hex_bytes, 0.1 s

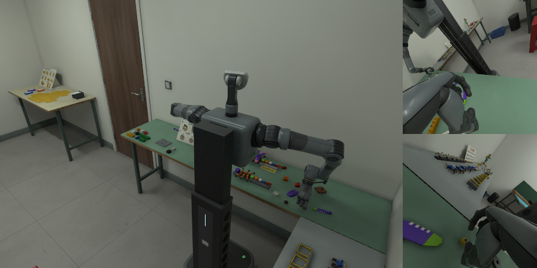R 618 1085 1129, -1 100 0, -55 -1 -83, 14, tips 17 25 108, 26 67 109, 6 44 75, -13 40 67. L -47 966 1780, 0 100 -3, -28 3 96, 14, tips 18 -25 108, 26 -67 109, 6 -44 75, -13 -40 67. Base. Camera 1889, 0 46 89, 100 0 0

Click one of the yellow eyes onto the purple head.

7F77EA8457F7827803DA7800800800800800800800800800800800800800800800800800800DBB800800800800800800800800800800800800800800800
